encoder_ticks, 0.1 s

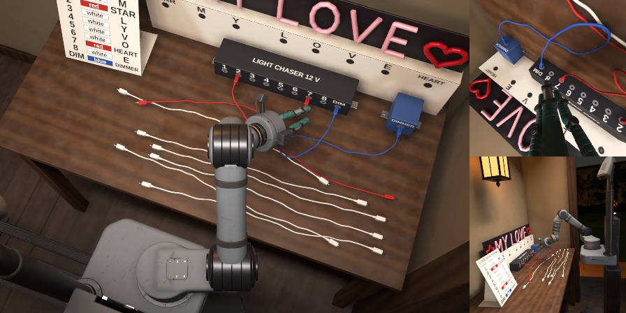R joints 69 -90 41 125 75 -60 93, 620 -169 123, 74 -44 -51, -43 27 -86, 26. Torso joints 740. Base. Camera -74 -238 1522, 34 14 -93, 35 -94 -1
2836,1025,2514,3472,2907,1362,3107,26,740,0,0,2048

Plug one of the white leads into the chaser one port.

2763,1033,2480,3478,3128,1326,3057,26,740,0,0,2048
